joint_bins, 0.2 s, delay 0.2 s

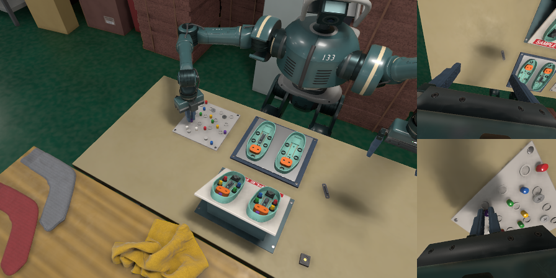R joints 85 70 -84 107 -91 92 -25, 427 -349 27, -1 0 -100, -88 47 1, 10. L joints -31 139 39 78 131 -96 19, 471 342 271, -1 -1 -100, 0 -100 1, 110. Torso joints 262. Base. Camera 1094 148 897, -54 -33 -77, -52 86 -1

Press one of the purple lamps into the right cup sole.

136 122 134 127 134 140 146 0 128 128 128 128 128 128 128 255 128 128 128 128
